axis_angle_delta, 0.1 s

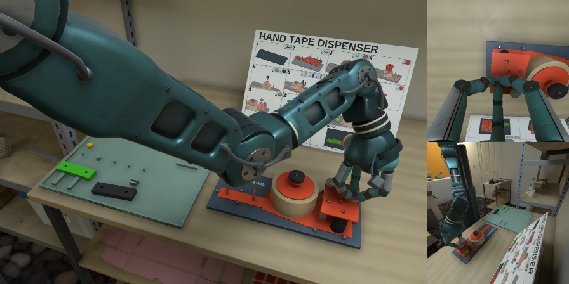R 587 56 96, 1 2 -100, -37 93 1, 11, tips 0 -15 152, 13 7 152, -11 6 150. Base. Camera 138 -265 614, 30 72 -63, 92 -39 -1

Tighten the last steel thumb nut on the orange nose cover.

position: 0.0 -0.2 -0.5; rotation: -0.02 0.03 -1.00 29.5; gripper: 1.6; thumb: 0.0 0.0 0.0; index: 0.0 0.0 0.0; middle: -0.6 0.3 0.4
base: 0.0 0.0 0.0
